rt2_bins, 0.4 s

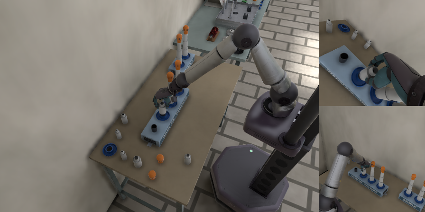R 569 281 904, 0 1 -100, 90 45 1, 32, tips 15 22 124, 24 69 126, 6 69 125, -10 43 56, -22 42 51. Base. Camera 15 886 1884, 44 -47 -77, -77 -64 -6

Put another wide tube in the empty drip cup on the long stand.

0 128 128 120 128 128 128 210 128 128 128 128 128 128 128 128 128 128 128 128 128 128 128 128 128 128
